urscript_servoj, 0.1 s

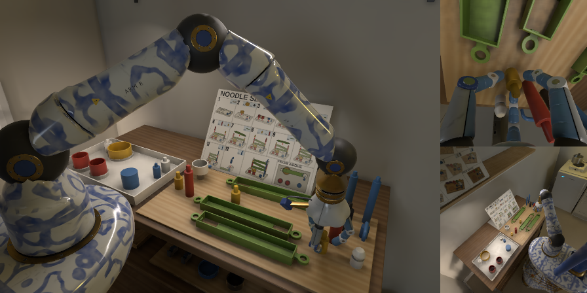R joints 39 56 -22 83 38 42 -69, 425 -439 45, 17 -2 -98, 97 -18 17, 39, tips 0 -27 147, 24 14 147, -24 14 147. Torso joints 571. Base. Camera -151 -484 554, 78 45 -44, 50 -87 0
servoj([0.6892, 0.9700, -0.3767, 1.4552, 0.6713, 0.7324, -1.2076])
rq_move(185)
set_thumb([0.000, -0.027, 0.147])
set_index([0.024, 0.014, 0.147])
set_middle([-0.024, 0.014, 0.147])
set_torso([0.571])
set_base([0.000, 0.000, 0.0000])

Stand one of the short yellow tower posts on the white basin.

servoj([0.6893, 0.9694, -0.3760, 1.4569, 0.6720, 0.7295, -1.2088])
rq_move(188)
set_thumb([0.000, -0.026, 0.147])
set_index([0.022, 0.013, 0.147])
set_middle([-0.022, 0.013, 0.147])
set_base([0.000, 0.000, -0.0001])
